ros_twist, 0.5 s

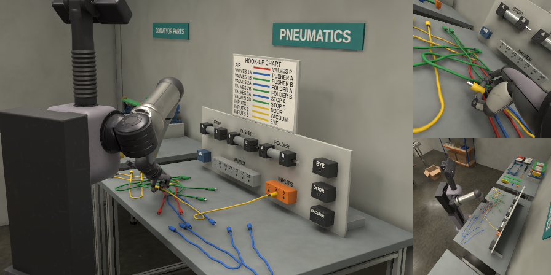R 489 67 873, 20 26 -94, 96 -26 14, 3, tips 14 27 90, 17 48 91, 6 37 56, -8 34 50. Base. Camera -932 -947 1488, 85 48 -23, 50 -87 1

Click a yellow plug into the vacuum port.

twist: {linear: {x: -0.013, y: -0.085, z: 0.129}, angular: {x: 0.00, y: 0.05, z: -0.47}}
gripper: {position: 0.000}
thumb: {thumb_x: 0.000, thumb_y: 0.004, thumb_z: -0.002}
index: {index_x: 0.000, index_y: -0.002, index_z: -0.002}
middle: {middle_x: 0.000, middle_y: 0.001, middle_z: -0.003}
ring: {ring_x: 0.000, ring_y: 0.001, ring_z: -0.002}
cmd_vel: {linear: {x: 0.000, y: 0.000}, angular: {z: 0.000}}
